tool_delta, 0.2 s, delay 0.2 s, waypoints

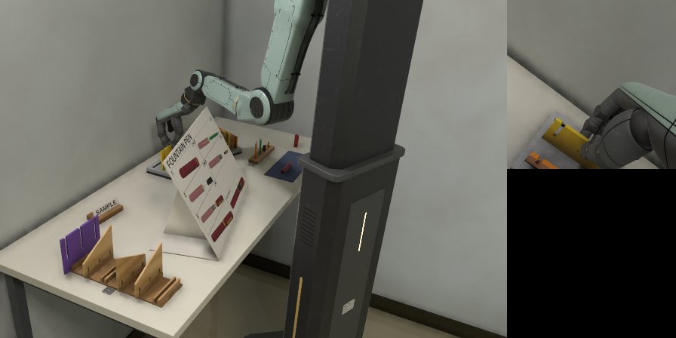R -237 725 1608, 5 100 -1, -91 5 41, 0, tips 19 46 148, 31 64 150, 7 64 150, -14 52 67. Base. Camera 817, 3 45 89, 100 -6 0

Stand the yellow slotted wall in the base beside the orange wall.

R500498507506500500500t501517494i498491497m500491496r500499501 B500500500
